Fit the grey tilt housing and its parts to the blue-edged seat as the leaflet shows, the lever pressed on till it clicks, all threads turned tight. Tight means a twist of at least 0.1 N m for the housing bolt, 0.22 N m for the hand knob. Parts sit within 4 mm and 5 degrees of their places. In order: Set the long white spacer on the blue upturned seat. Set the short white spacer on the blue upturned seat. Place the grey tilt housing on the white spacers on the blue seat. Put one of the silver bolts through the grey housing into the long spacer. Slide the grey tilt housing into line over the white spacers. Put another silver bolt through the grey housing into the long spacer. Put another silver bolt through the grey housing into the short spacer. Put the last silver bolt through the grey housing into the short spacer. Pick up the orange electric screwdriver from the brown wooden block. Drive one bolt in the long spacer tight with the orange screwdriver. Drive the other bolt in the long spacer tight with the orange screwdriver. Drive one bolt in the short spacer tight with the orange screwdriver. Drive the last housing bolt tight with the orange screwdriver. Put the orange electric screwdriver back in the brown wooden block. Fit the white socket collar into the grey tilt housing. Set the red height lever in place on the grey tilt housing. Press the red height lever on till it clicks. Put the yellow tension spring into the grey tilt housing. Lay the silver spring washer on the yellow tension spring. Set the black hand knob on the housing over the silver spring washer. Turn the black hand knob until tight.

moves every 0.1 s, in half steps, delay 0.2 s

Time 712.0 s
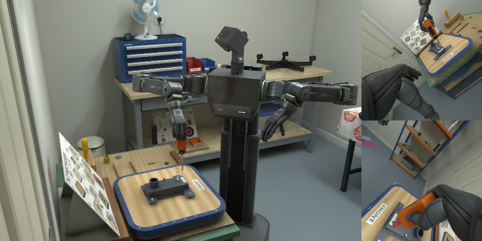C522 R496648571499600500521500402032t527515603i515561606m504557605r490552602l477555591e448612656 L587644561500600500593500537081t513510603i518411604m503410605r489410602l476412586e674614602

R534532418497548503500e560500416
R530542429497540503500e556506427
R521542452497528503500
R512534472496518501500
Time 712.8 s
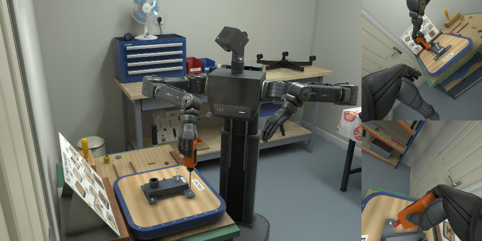C522 R503657553497600499485499401032t527515603i515561606m504557605r490553601l477555591e461611638 L587644561500600500593500537081t513510603i518411604m503410605r489410602l476412586e674614602

R501498504
hold
hold
hold
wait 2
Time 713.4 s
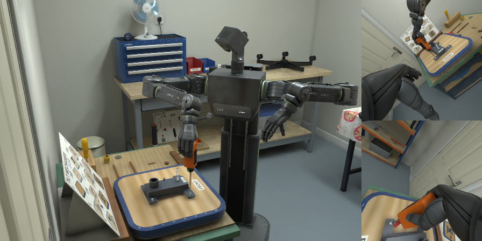C522 R503658553496600499485499401032t527515603i515561606m504557605r490553601l477555591e461612638 L587644561500600500593500537081t513510603i518411604m503410605r489410602l476412586e674614602

R497500503
R494504501500500498500
R494510501
R497514503
R499516502
R499514502t492553467i501464483
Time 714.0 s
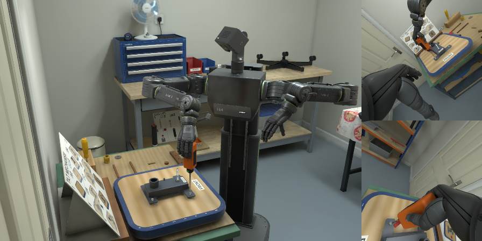C522 R502659553497600499485499401032t527515603i515561606m504557605r490553601l477555591e461613638 L587644561500600500593500537081t513510603i518411604m503410605r489410602l476412586e674614602

R499514502
R499514504
R499512504
R499514504
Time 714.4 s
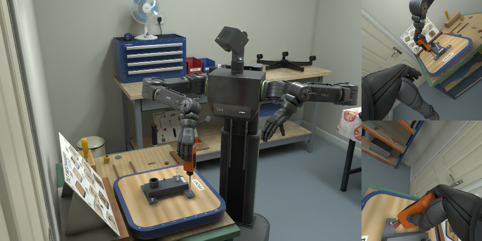C522 R502662553497600499485498401033t524514604i516561606m504558605r490554602l477555591e461614638 L587644561500600500593500537081t513510603i518411604m503410605r489410602l476412586e674614602

R499514502500500500500
hold
Rt498555467i500465484
hold
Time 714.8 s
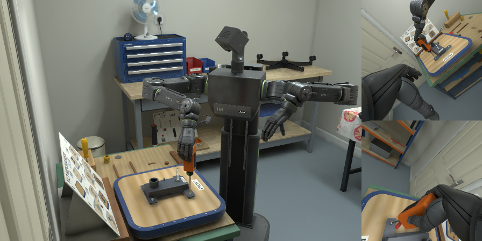C522 R502662553497600498486498401034t521513604i517561606m504558605r490555602l477555591e460615638 L587644562500600500593500537081t513510603i518411604m503410605r489410602l476412586e674614602

hold
hold
R497512503t500555467
hold
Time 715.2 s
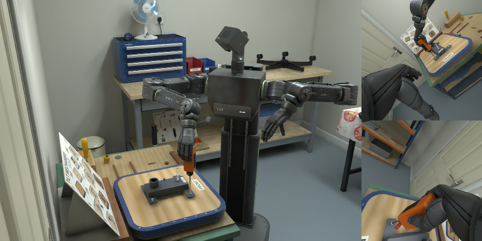C522 R502662553497600498486498401034t521513604i517561606m504558605r490555602l477555591e460615638 L587644562500600500593500537081t513510603i518411604m503410605r489410602l476412586e674614602

R497512503
R499512502
R499512502
hold
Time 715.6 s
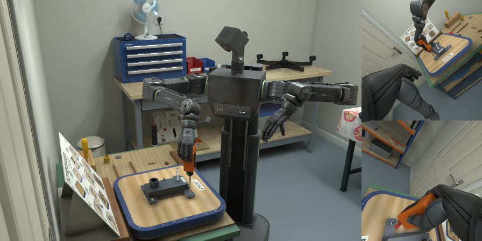C522 R502662553498600498486498401034t523513603i516561606m504558605r490555602l477555591e460615638 L587644562500600500593500537081t513510603i518411604m503410605r489410602l476412586e674614602

hold
R497512503t500555467m500484493
hold
hold
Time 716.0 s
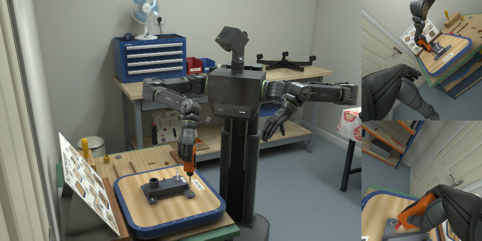C522 R502663553498600498486498401034t523513603i516561606m503558605r490555602l477555591e461615638 L587644562500600500593500537081t513510603i518411604m503410605r489410602l476412586e674614602

hold
hold
R499510502
hold
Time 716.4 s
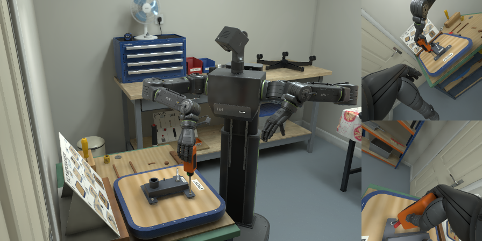C522 R502663553498600498486498401032t526514603i516561606m502557604r490552601l477555591e460615638 L587644562500600500593500537081t513510603i518411604m503410605r489410602l476412586e674614602

R499510502
hold
hold
hold
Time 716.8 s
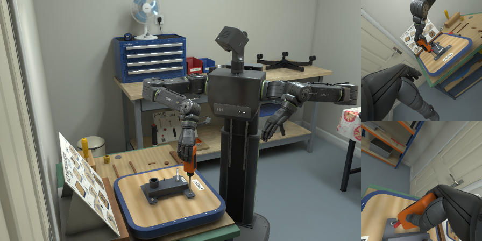C522 R502663553497600498486498401032t527514603i516561606m502557604r490552601l477555591e461615638 L587644562500600500593500537081t513510603i518411604m503410605r489410602l476412586e674614602

R497510503
hold
hold
R499510504
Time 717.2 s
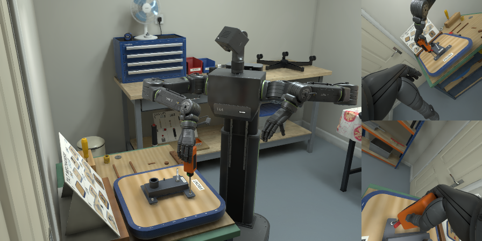C522 R502663553497600498486498401032t527514603i516561606m502557604r490552601l477555591e460615638 L587644562500600500593500537081t513510603i518411604m503410605r489410602l476412586e674614602

hold
hold
R497510503
hold
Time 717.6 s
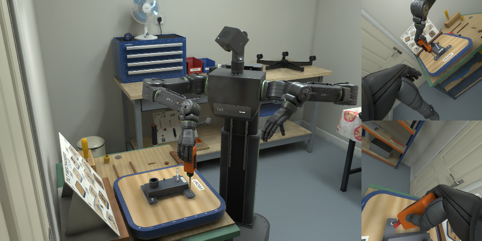C522 R502663553497600498486498401032t527514603i516561606m502557604r490552601l477555591e460615638 L587644562500600500593500537081t513510603i518411604m503410605r489410602l476412586e674614602

R497510503
hold
hold
hold
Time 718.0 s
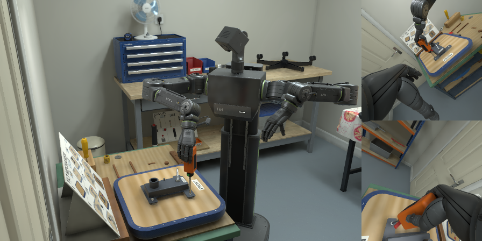C522 R503663553497600498486498401033t523513603i517560605m502558604r490555602l477555591e460615638 L587644562500600500593500537081t513510603i518411604m503410605r489410602l476412586e674614602

Rt506558466i499469486m501485494r500489496
hold
hold
Rt508558465
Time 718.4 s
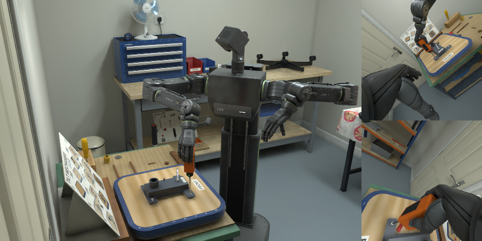C522 R503663553497600498487498401035t516511604i518559605m503558605r490558602l477555591e460615638 L587644562500600500593500537081t513510603i518411604m503410605r489410602l476412586e674614602

R497508503
R497500503
R497496503500502500500t509558465r501489496
R497494503500498500500
R499494502500490500500
R499492502500482500500
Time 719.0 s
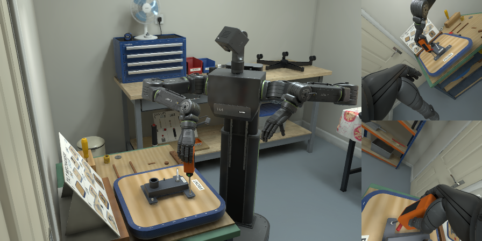C522 R502663553498600499487498401035t518511604i518559605m504558605r490557602l477555591e460615638 L587644561500600500593500537081t513510603i518411604m503410605r489410602l476412586e674614602

R499490504500478500500
R501490504498476500500
R501488504498478500500e495498505
R501486504498478500500t503557465i499467485e497494505
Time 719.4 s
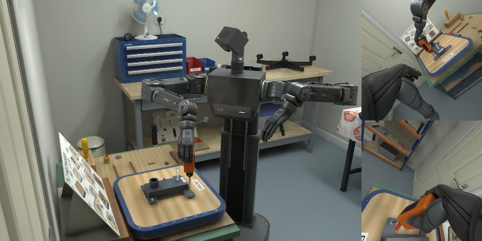C522 R502663553498600499499499400034t523512603i518559606m503557605r490555601l477555591e459616639 L587644561500600500593500537081t513510603i518411604m503410605r489410602l476412586e674614602

R501484504500480500500
R501482504500482500500
R501480504500488500500
R501476504t495554467i501465484m501485494r500495499
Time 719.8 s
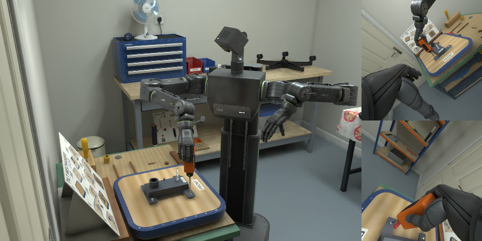C522 R502663553498600498512498401032t527514603i516560606m503557605r490553601l477555591e458616641 L587644561500600500593500537081t513510603i518411604m503410605r489410602l476412586e674615602

hold
R503476505
hold
R499500502502500500500
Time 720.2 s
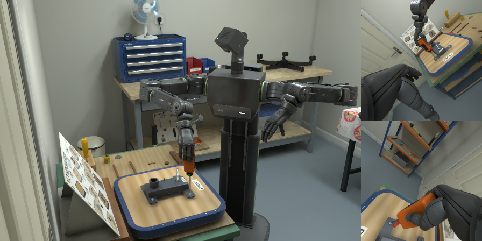C522 R502660553498600497516498401032t528515603i516561606m503557605r490552601l477555591e458615641 L587643561500600500593500537081t513510603i518411604m503410605r489410602l476412586e674614602

hold
hold
hold
hold
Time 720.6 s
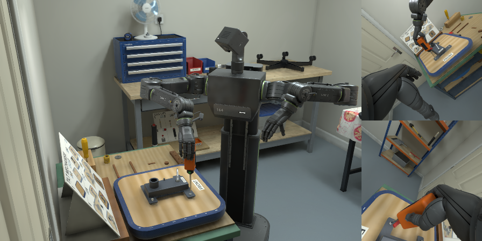C522 R502660553498600498516498401032t528515603i516561606m503557605r489552601l477555591e458615641 L587644561500600500593500537081t513510603i518411604m503410605r489410602l476412586e674614602

hold
R499488502
R494480499i501465483r501494499
R476468495500504500500
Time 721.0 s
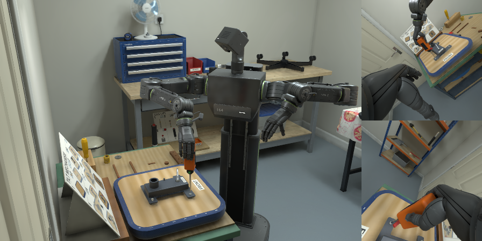C522 R502660553498600498516498401032t528515603i516561606m503557605r489552601l477555591e458615641 L587644562500600500593500537081t513510603i518411604m503410605r489410602l476412586e674614602

R453462491500510500500
R420466482500518500500
R391474475498526500500
R371480469498530500500e494496508
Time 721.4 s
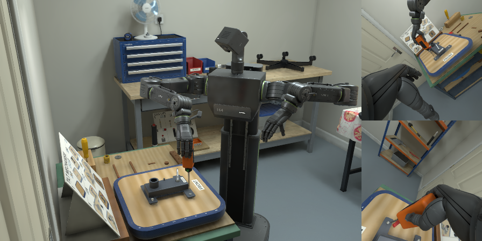C522 R498656552498600498513499401032t528515603i516561606m503557605r490552602l477555591e457613642 L587644561500600500593500537081t513510603i518411604m503410605r489410602l476412586e674614602

R364486467498532500500e498500500
R371492469500530500500e503502495
R387498474500526500500e506504492
R415504481500520500500e508506490
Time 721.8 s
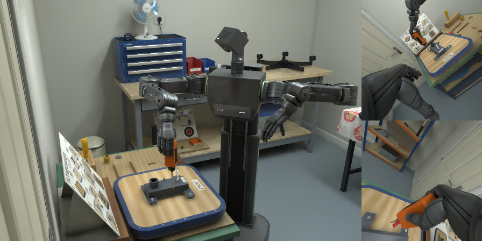C522 R478653547498600498497498400032t528515603i516561606m503557605r490552602l477555591e456613643 L587644561500600500593500537081t513510603i518411604m503410605r489410602l476412586e674614602

R446508488
R472506494499508502500
hold
hold
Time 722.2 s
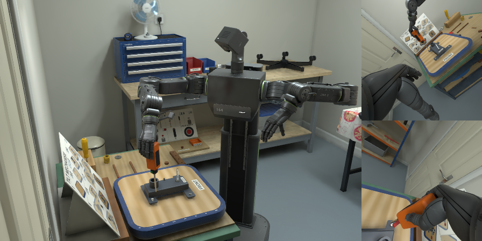C522 R464654543498600499487499401032t528515603i516561606m503557605r490552602l477555591e457614642 L587644561500600500593500537081t513510603i518411604m503410605r489410602l476412586e674614602

hold
hold
hold
hold
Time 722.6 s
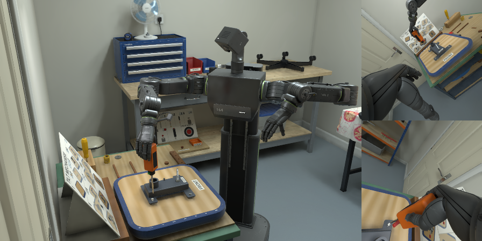C522 R463655543497600499485498401032t528515603i516561606m503557605r490552602l477555591e457614642 L587644561500600500593500537081t513510603i518411604m503410605r489410602l476412586e674614602

R501496504
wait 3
R501500504500500502500
R501504504501500504500
R501512504r500493497
R501522504
R501526504
R501526504
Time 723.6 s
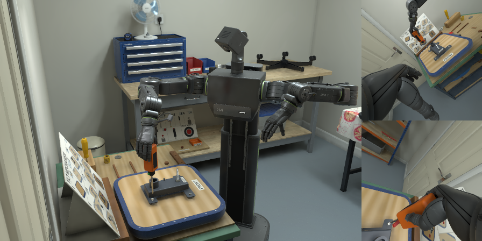C522 R463656543496600499485498401032t528515603i516561606m503557605r489552601l477555591e457615641 L587644561500600500593500537081t513510603i518411604m503410605r489410602l476412586e674614602

R500520502
R500516502
R499514502
R499514504
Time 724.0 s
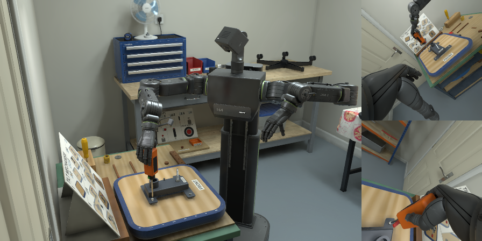C522 R463661543495600499486498401032t528514603i516561606m503556605r489551601l477555591e457617641 L587644561500600500593500537081t513510603i518411604m503410605r489410602l476412586e674614602

R499512504
R501512504
R499514502
hold
